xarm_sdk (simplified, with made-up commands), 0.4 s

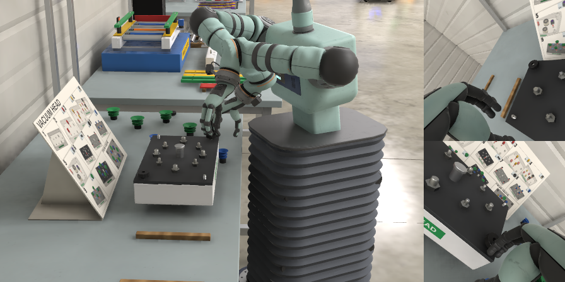R 355 106 124, 0 0 -100, 83 -56 0, 40, tips 12 12 104, 18 60 105, 5 67 105. L 470 291 219, 0 0 -100, -77 -64 0, 38, tips 13 -14 105, 20 -65 106, 5 -64 105. Base. Camera 1005 1622 750, -35 -86 -37, -93 37 0
right.set_servo_cartesian([354.7, 106.0, 123.9, -179.9, 0.2, 56.2])
right.set_gripper_position(417)
right.move_thumb(12.3, 11.6, 104.4)
right.move_index(18.1, 60.5, 105.0)
right.move_middle(5.0, 67.1, 105.3)
left.set_servo_cartesian([470.2, 290.8, 219.1, -179.9, -0.1, -50.4])
left.set_gripper_position(399)
left.move_thumb(12.9, -13.9, 104.7)
left.move_index(19.6, -64.5, 105.6)
left.move_middle(5.0, -64.2, 105.3)
base.move(0.0, 0.0, 0.0)

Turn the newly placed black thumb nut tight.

right.set_servo_cartesian([377.4, 126.7, 122.8, -179.8, 0.0, 56.6])
right.set_gripper_position(444)
right.move_thumb(11.9, 12.1, 104.4)
right.move_index(20.1, 66.0, 105.1)
right.move_middle(5.0, 66.9, 105.2)
left.set_servo_cartesian([471.1, 291.5, 218.4, -179.9, 0.0, -50.4])
left.move_thumb(13.6, -13.9, 104.9)
left.move_middle(5.0, -64.3, 105.3)
base.move(0.1, 0.0, 0.0)
